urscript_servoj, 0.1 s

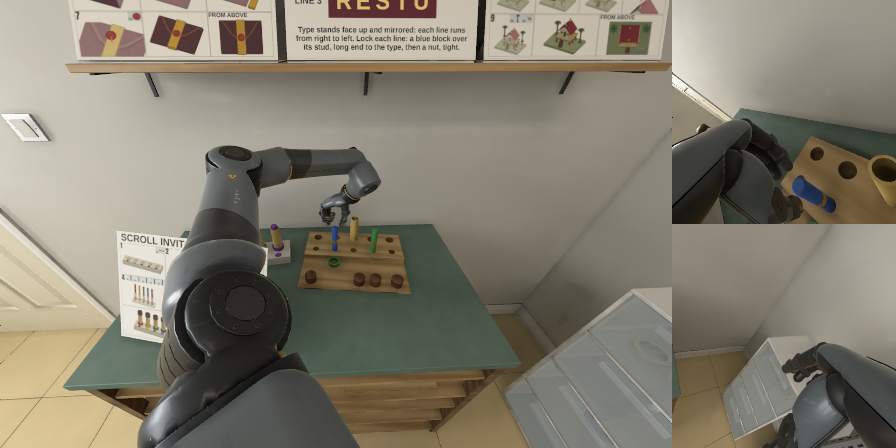R joints 74 83 -41 124 81 -89 59, 543 -206 431, 0 0 -100, 100 0 0, 96, tips 17 -13 122, 29 106 123, 6 107 125, -18 107 121. L joints 63 90 -74 76 -112 93 -65, 496 573 164, 0 0 -100, 40 -92 0, 29, tips 17 -24 124, 26 -70 125, 6 -70 125, -13 -40 66. Torso joints 666. Base. Head 52 37. Camera 103 68 635, 49 63 -60, 79 -62 0
servoj([1.2913, 1.4409, -0.7130, 2.1618, 1.4169, -1.5483, 1.0315]) # right
rq_move(0) # right
set_thumb([0.017, -0.013, 0.122]) # right
set_index([0.029, 0.106, 0.123]) # right
set_middle([0.006, 0.107, 0.125]) # right
set_ring([-0.018, 0.107, 0.121]) # right
servoj([1.0963, 1.5657, -1.2921, 1.3263, -1.9490, 1.6294, -1.1306]) # left
rq_move(178) # left
set_thumb([0.017, -0.024, 0.124]) # left
set_index([0.026, -0.070, 0.125]) # left
set_middle([0.006, -0.070, 0.125]) # left
set_ring([-0.013, -0.040, 0.066]) # left
set_torso([0.666])
set_base([0.000, 0.000, 0.0000])
set_head([0.9076, 0.6475])

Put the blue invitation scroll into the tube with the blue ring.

servoj([1.2896, 1.4440, -0.7113, 2.1632, 1.4186, -1.5468, 1.0309]) # right
servoj([1.0683, 1.5350, -1.3019, 1.2928, -1.9568, 1.5893, -1.1209]) # left
rq_move(180) # left
set_thumb([0.017, -0.025, 0.124]) # left
set_index([0.026, -0.068, 0.125]) # left
set_middle([0.006, -0.068, 0.125]) # left
set_ring([-0.013, -0.041, 0.066]) # left
set_base([0.000, 0.000, -0.0004])
